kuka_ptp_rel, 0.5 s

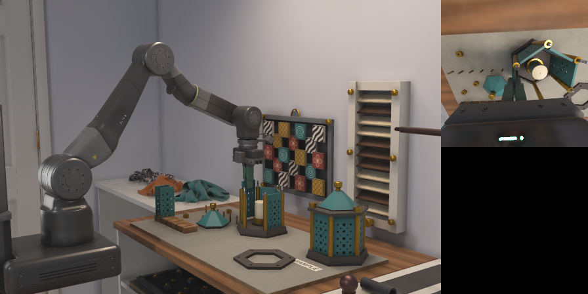R joints -4 48 65 0 67 1, 664 -23 976, 0 0 -100, 6 -100 0, 4. Torso joints 484. Base. Camera -364 -1486 1325, 53 84 -12, 85 -53 -1

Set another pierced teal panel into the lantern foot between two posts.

PTP_REL {A1 0.62, A2 0.50, A3 0.46, A4 0.00, A5 -0.96, A6 -0.62}
GRIP(0.4)
